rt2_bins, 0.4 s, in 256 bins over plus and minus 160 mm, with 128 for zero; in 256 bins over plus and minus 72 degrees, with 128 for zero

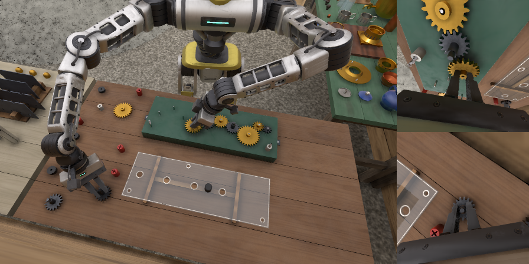R 634 -355 867, 32 27 -91, 64 -77 0, 15. L 385 -65 916, -6 -42 -91, 99 -14 0, 14. Base. Camera 809 -50 1559, -51 0 -86, -4 100 2

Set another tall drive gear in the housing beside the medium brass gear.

0 128 128 128 128 128 128 254 128 129 139 128 128 128 255 128 128 128
